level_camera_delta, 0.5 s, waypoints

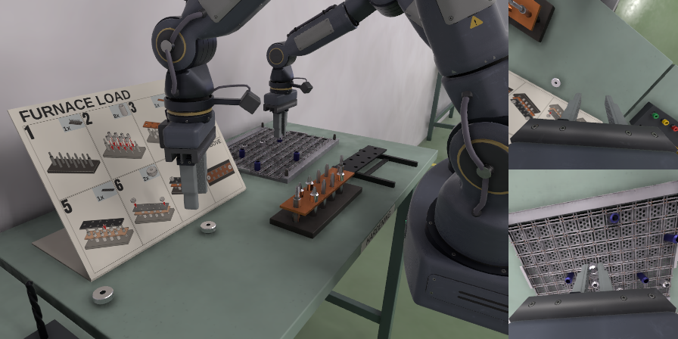R 75 355 1122, 0 100 0, -59 0 -81, 16. L -92 272 549, 0 100 0, -13 0 -99, 44. Base. Camera 418, 0 39 92, 100 1 0

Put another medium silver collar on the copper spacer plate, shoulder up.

R520456396500500500484 L500500500 B500500500
